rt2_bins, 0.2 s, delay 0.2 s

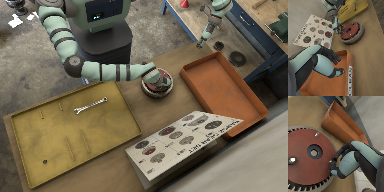R 532 117 61, 0 -1 -100, 36 93 -1, 4, tips 15 27 90, 16 49 91, 5 37 58. L 431 388 168, 1 0 -100, -64 77 0, 20, tips 12 -23 104, 20 -55 106, 6 -56 105. Base. Camera 828 -257 890, -32 29 -90, 47 88 12

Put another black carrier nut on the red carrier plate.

0 128 129 126 128 128 128 253 128 128 128 128 128 128 128 128 128 128 128 128 128 128 128 191 128 128 128 128 128 128 128 128 128 128 128 128
